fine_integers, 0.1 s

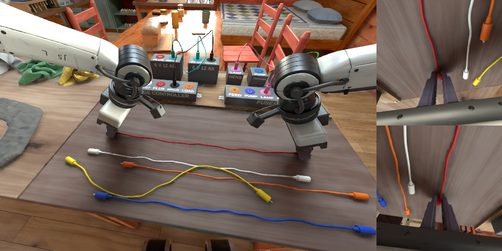R 362 -318 23, -6 -52 -85, 99 -11 0, 13. L 440 237 21, 9 52 -85, -98 18 0, 13. Base. Head 0 49. Camera 149 0 378, 66 0 -75, 0 -100 0
36200,-31844,2289,20245,18078,-5784,1294,43953,23728,2129,-17183,20504,4875,1291,0,0,0,15,8500

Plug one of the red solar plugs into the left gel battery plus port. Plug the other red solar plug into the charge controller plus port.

36193,-31463,5301,20524,17930,-5502,0,43850,23554,4444,-17420,20527,4570,11,-8,-3,-3,14,8495
